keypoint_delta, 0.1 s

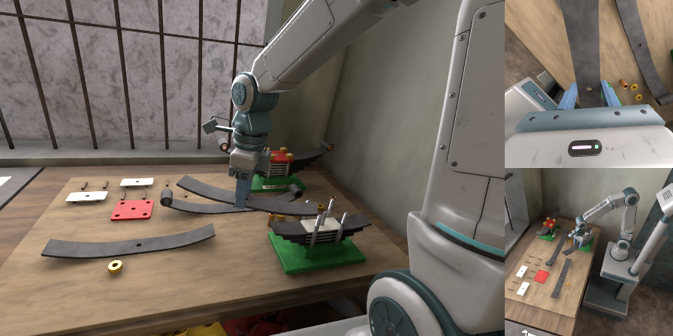R 12 293 454, 0 100 0, 21 0 98, 45. Base. Camera 462, 5 44 90, 99 -11 0

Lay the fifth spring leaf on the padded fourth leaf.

R557489507513500510493500489 B500500500
